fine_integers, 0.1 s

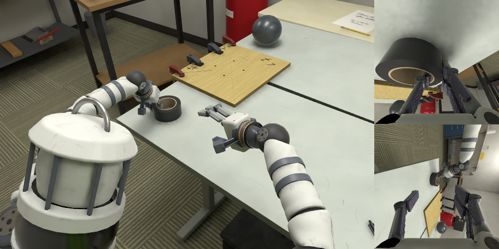R 563 101 943, 18 89 -42, 4 42 91, 80. L 670 489 777, 47 27 -84, -48 88 2, 21. Camera 69 -331 1501, 52 56 -64, 68 -73 -8
56305,10125,94270,2029,25343,16165,7995,66986,48853,77700,-6312,25061,2092,2112

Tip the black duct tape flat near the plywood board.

56276,10123,94283,2022,25340,16171,7995,66957,48941,77303,-6303,25051,2046,38
